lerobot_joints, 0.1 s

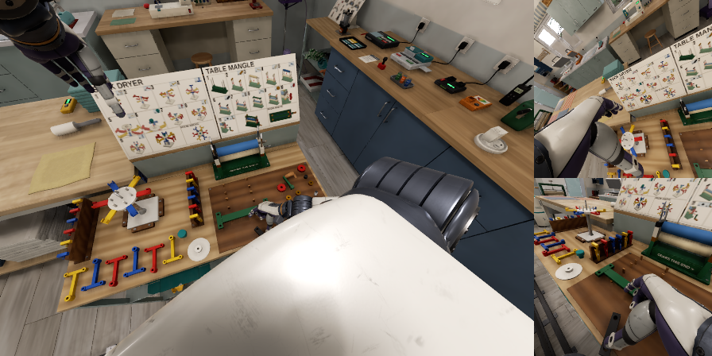R joints -24 48 -30 114 19 -21 53, 311 -165 67, -4 52 -85, 100 7 0, 61, tips 15 -5 124, 15 98 125, 7 43 74, -10 40 66, -21 39 60. L joints 105 18 -78 94 69 -96 73, 563 -5 568, 0 0 -100, -100 0 0, 96, tips 15 12 123, 21 -106 124, 4 -106 125, -13 -107 122, -28 -104 102. Torso joints 911. Base. Head -39 57. Camera 104 -44 783, 42 -34 -84, -63 -78 0
{"right_j1.pos": -23.7, "right_j2.pos": 48.2, "right_j3.pos": -30.2, "right_j4.pos": 114.2, "right_j5.pos": 19.3, "right_j6.pos": -20.6, "right_j7.pos": 52.8, "right_grip.pos": 64, "right_thumb_x.pos": 15.0, "right_thumb_y.pos": -5.1, "right_thumb_z.pos": 124.4, "right_index_x.pos": 15.1, "right_index_y.pos": 98.3, "right_index_z.pos": 125.4, "right_middle_x.pos": 6.6, "right_middle_y.pos": 43.4, "right_middle_z.pos": 74.1, "right_ring_x.pos": -9.8, "right_ring_y.pos": 39.9, "right_ring_z.pos": 66.3, "right_little_x.pos": -21.1, "right_little_y.pos": 38.8, "right_little_z.pos": 59.7, "left_j1.pos": 105.0, "left_j2.pos": 17.7, "left_j3.pos": -77.8, "left_j4.pos": 94.2, "left_j5.pos": 69.4, "left_j6.pos": -96.3, "left_j7.pos": 73.2, "left_grip.pos": 100, "left_thumb_x.pos": 15.1, "left_thumb_y.pos": 12.0, "left_thumb_z.pos": 123.1, "left_index_x.pos": 21.1, "left_index_y.pos": -105.7, "left_index_z.pos": 124.2, "left_middle_x.pos": 4.0, "left_middle_y.pos": -106.2, "left_middle_z.pos": 125.3, "left_ring_x.pos": -12.5, "left_ring_y.pos": -106.9, "left_ring_z.pos": 121.6, "left_little_x.pos": -28.1, "left_little_y.pos": -104.4, "left_little_z.pos": 102.2, "t1.pos": 910.8, "forward.pos": 0.0, "left.pos": 0.0, "turn_left.pos": 0.0, "pan.pos": -38.8, "tilt.pos": 57.3}

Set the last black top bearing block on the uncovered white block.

{"right_j1.pos": -26.9, "right_j2.pos": 47.7, "right_j3.pos": -30.8, "right_j4.pos": 113.5, "right_j5.pos": 17.3, "right_j6.pos": -17.7, "right_j7.pos": 51.3, "right_grip.pos": 63, "right_thumb_x.pos": 15.0, "right_thumb_y.pos": -5.0, "right_thumb_z.pos": 124.4, "right_index_x.pos": 15.2, "right_index_y.pos": 98.3, "right_index_z.pos": 125.3, "right_middle_x.pos": 6.6, "right_middle_y.pos": 43.4, "right_middle_z.pos": 74.2, "right_ring_x.pos": -9.9, "right_ring_y.pos": 39.9, "right_ring_z.pos": 66.2, "right_little_x.pos": -20.9, "right_little_y.pos": 38.7, "right_little_z.pos": 59.8, "left_j1.pos": 104.9, "left_j2.pos": 17.6, "left_j3.pos": -77.9, "left_j4.pos": 94.1, "left_j5.pos": 69.4, "left_j6.pos": -96.3, "left_j7.pos": 73.1, "left_grip.pos": 100, "left_thumb_x.pos": 15.1, "left_thumb_y.pos": 12.0, "left_thumb_z.pos": 123.1, "left_index_x.pos": 21.1, "left_index_y.pos": -105.7, "left_index_z.pos": 124.2, "left_middle_x.pos": 4.0, "left_middle_y.pos": -106.2, "left_middle_z.pos": 125.3, "left_ring_x.pos": -12.5, "left_ring_y.pos": -106.9, "left_ring_z.pos": 121.6, "left_little_x.pos": -28.1, "left_little_y.pos": -104.4, "left_little_z.pos": 102.2, "t1.pos": 910.8, "forward.pos": -0.1, "left.pos": -0.2, "turn_left.pos": 0.0, "pan.pos": -38.8, "tilt.pos": 57.2}
